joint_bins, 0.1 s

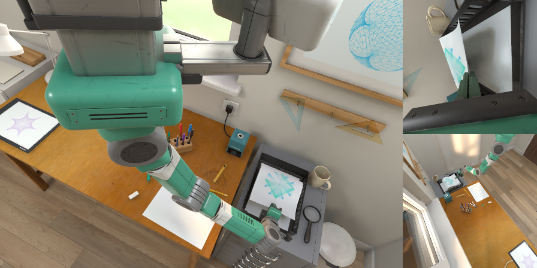R joints -9 17 43 54 50 -72 -17, 516 20 807, 49 70 -52, -28 -44 -85, 2. Torso joints 428. Base. Camera 65 -325 1826, 14 60 -79, 99 -12 8

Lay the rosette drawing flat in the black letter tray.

132 130 127 120 123 132 124 0 128 128 128 128
